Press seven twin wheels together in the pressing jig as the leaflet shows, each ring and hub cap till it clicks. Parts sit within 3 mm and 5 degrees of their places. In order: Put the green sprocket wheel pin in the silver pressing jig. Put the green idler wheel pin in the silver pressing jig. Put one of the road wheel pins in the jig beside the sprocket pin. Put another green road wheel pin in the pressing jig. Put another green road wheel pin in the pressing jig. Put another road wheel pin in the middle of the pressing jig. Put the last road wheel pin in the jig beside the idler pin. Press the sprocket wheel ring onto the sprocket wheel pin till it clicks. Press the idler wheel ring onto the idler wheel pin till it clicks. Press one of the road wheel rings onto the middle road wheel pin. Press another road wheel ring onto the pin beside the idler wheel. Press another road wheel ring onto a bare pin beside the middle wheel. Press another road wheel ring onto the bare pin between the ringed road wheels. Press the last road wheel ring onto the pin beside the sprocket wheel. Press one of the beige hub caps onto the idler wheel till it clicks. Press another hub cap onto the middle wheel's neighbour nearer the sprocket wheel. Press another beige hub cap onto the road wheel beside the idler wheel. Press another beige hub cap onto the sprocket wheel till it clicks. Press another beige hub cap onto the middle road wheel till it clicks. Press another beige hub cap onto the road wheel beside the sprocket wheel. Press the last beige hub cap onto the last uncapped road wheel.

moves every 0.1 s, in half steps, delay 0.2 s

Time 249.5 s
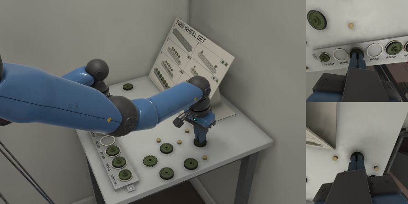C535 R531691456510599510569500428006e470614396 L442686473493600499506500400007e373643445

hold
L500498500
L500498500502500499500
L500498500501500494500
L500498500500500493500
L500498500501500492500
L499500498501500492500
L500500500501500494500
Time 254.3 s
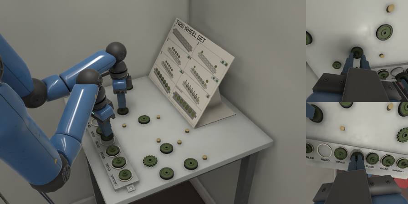C535 R449684460510599509569500428006e428639377 L459687505500600500506500400024e394638461

R500502500
hold
R500500500
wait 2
R498508501510500490500 L500508500
R498514501517500482500 L499516498
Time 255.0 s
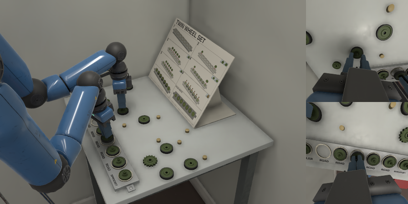C535 R449685460510599509569500428006e428639377 L459687505500600500506500400024e394638460

R496512498513500487500 L499518498
R495506496505500496500 L499516498502500499476
R498504497495500506500 L500514500
R500506500487500513514 L500510500
R500508500487500513500
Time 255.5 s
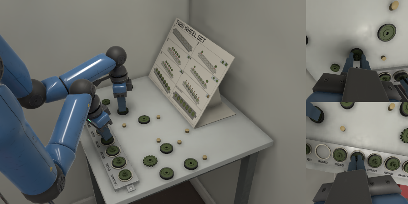C535 R448688459518597517569500428006e426640371 L459691505500600500506500400024e393639460

R500506500492500509500
R501500502
R500496500498500501500
hold
hold
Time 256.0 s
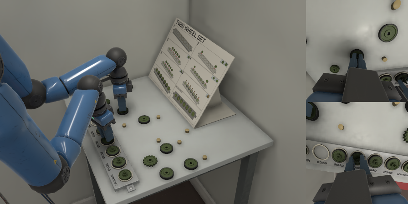C535 R449689460510599510569500428020e428639376 L459692505500600500506500400007e393639460

hold
R500490500 L500490500
R502482499 L500478500
R509474495500498500500 L496462498
R517470489498496501500 L488452491
R534476476495494504500 L470454475
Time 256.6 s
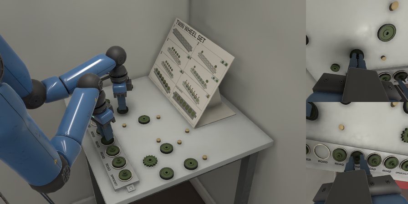C535 R449687460510599509569500428020e428639376 L459690505500600500506500400007e393639460

R555484463495494504540 L451460459
R561490458496494505540 L438476449
R563496457495492504540 L433492446
R563500457495492504540 L439506451
R562500460495492504540 L449514461
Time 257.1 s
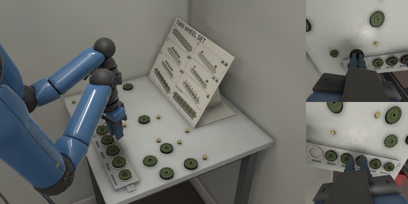C535 R460681452506600507573500431020e431639374 L449679497501600501506500400007e385641454

R564502461494494502528 L462520471
R562504460494494502500 L477524480
R555508463495492504500 L489524489
R547512469495492504500 L495518496
R536516478497494502500 L499510498
